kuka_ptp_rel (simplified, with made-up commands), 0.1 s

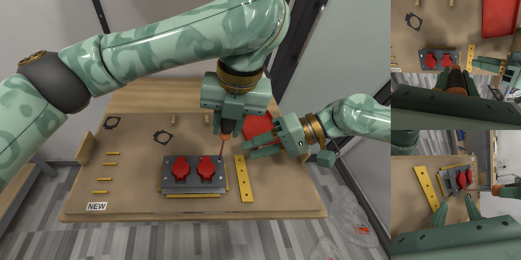R joints 80 67 -89 118 138 -49 38, 402 -142 122, -1 82 -57, -1 57 82, 42. L joints 94 -1 -73 93 138 -137 -47, 398 -67 208, 0 1 -100, -19 -98 -1, 30. Torso joints 317. Base. Head 0 50. Camera 152 -1 499, 64 0 -77, 0 -100 0

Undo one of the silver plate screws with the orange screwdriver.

R: PTP_REL {A1 0.04, A2 0.06, A3 0.02, A4 0.01, A5 0.08, A6 -0.05, A7 -0.02}
L: PTP_REL {A1 0.10, A2 -0.11, A3 0.03, A4 -0.07, A5 0.03, A6 -0.05, A7 -12.89}
L: GRIP(0.0)
